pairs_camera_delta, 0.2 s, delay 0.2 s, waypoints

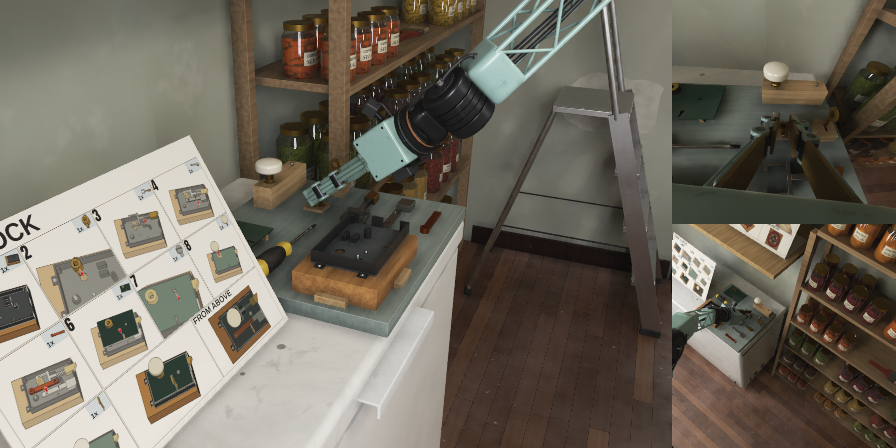R -30 -62 1276, -66 38 65, 54 -36 76, 18. Camera 559, 0 -90 -43

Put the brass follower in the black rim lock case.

position x=+5 y=-14 z=-34 rotation rx=+0.0 ry=+0.1 rz=-0.4 grip=-18
